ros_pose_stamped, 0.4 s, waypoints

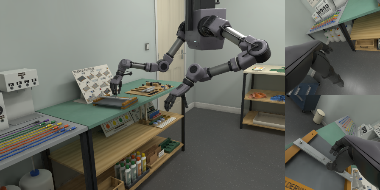R 618 -208 92, 7 -5 -100, 58 81 1, 34, tips 15 22 124, 23 71 125, 5 71 125, -11 40 66, -27 38 59. L 321 390 133, 0 0 -100, -100 0 0, 96, tips 15 12 123, 26 -105 124, 5 -106 125, -16 -106 122, -40 -102 103. Base. Camera 693 1580 541, -15 -95 -26, -99 16 -4
right_pose: {position: {x: 0.6183, y: -0.2076, z: 0.0922}, orientation: {x: 0.305, y: 0.951, z: -0.011, w: 0.043}}
right_gripper: {position: 0.0337}
right_thumb: {thumb_x: 0.0147, thumb_y: 0.0222, thumb_z: 0.1240}
right_index: {index_x: 0.0226, index_y: 0.0708, index_z: 0.1251}
right_middle: {middle_x: 0.0050, middle_y: 0.0710, middle_z: 0.1254}
right_ring: {ring_x: -0.0113, ring_y: 0.0402, ring_z: 0.0657}
right_little: {little_x: -0.0270, little_y: 0.0376, little_z: 0.0594}
left_pose: {position: {x: 0.3205, y: 0.3897, z: 0.1332}, orientation: {x: 0.707, y: -0.707, z: 0.000, w: 0.000}}
left_gripper: {position: 0.0960}
left_thumb: {thumb_x: 0.0150, thumb_y: 0.0120, thumb_z: 0.1231}
left_index: {index_x: 0.0259, index_y: -0.1054, index_z: 0.1244}
left_middle: {middle_x: 0.0050, middle_y: -0.1062, middle_z: 0.1253}
left_ring: {ring_x: -0.0161, ring_y: -0.1063, ring_z: 0.1217}
left_little: {little_x: -0.0397, little_y: -0.1020, little_z: 0.1032}
base: {forward: 0.0000, left: 0.0000, turn_left: 0.000}

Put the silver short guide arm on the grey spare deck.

right_pose: {position: {x: 0.5989, y: -0.2238, z: 0.0940}, orientation: {x: 0.352, y: 0.935, z: -0.011, w: 0.035}}
right_gripper: {position: 0.0318}
right_thumb: {thumb_x: 0.0152, thumb_y: 0.0258, thumb_z: 0.1235}
right_index: {index_x: 0.0225, index_y: 0.0693, index_z: 0.1250}
right_middle: {middle_x: 0.0050, middle_y: 0.0685, middle_z: 0.1249}
right_ring: {ring_x: -0.0116, ring_y: 0.0410, ring_z: 0.0651}
right_little: {little_x: -0.0273, little_y: 0.0376, little_z: 0.0595}
left_pose: {position: {x: 0.3204, y: 0.3897, z: 0.1334}, orientation: {x: 0.707, y: -0.707, z: 0.000, w: 0.000}}
base: {forward: 0.0001, left: 0.0000, turn_left: 0.000}
